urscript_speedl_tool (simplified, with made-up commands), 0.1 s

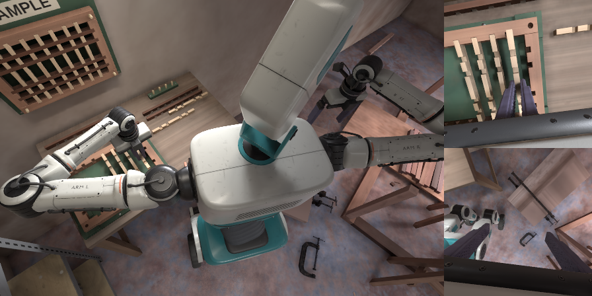R 453 690 512, 0 100 0, 97 0 24, 128. L -256 865 421, 0 100 1, 78 -1 62, 11. Base. Camera 1729, 8 87 48, 100 -9 0

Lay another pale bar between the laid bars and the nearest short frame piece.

right: speedl(in_tool([0.000, 0.000, 0.000, 0.00, 0.00, 0.00]), a=5)
right: rq_move(0)
left: speedl(in_tool([0.004, -0.010, 0.004, 0.00, 0.00, 0.00]), a=5)
left: rq_move(255)
set_base([0.000, 0.000, 0.00])
